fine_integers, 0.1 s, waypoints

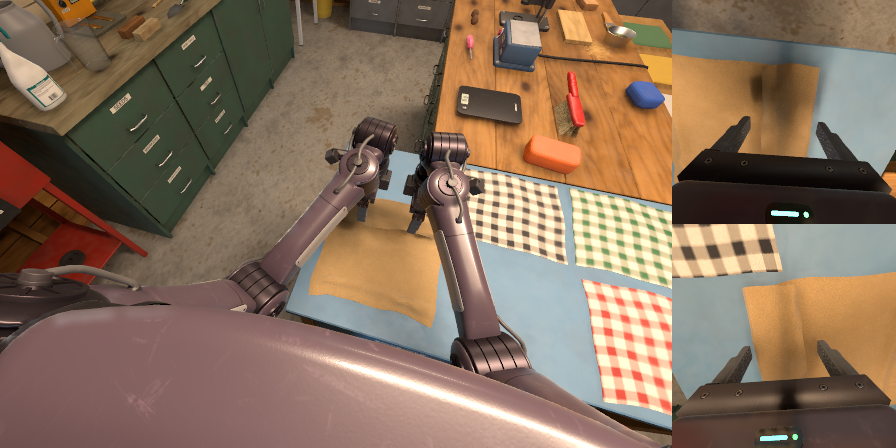R 537 -70 951, 4 0 -100, -100 1 -4, 95. L 539 54 951, 4 0 -100, 100 -1 4, 95. Base. Camera 122 18 1517, 50 14 -86, 27 -96 0
53679,-7014,95135,-21886,22140,-449,9464,53866,5367,95071,22167,21867,378,9471,0,0,0

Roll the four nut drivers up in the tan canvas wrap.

54135,-6780,94464,-22015,22271,-111,9464,54227,5072,94451,22310,22046,94,9471,-2,-1,-1
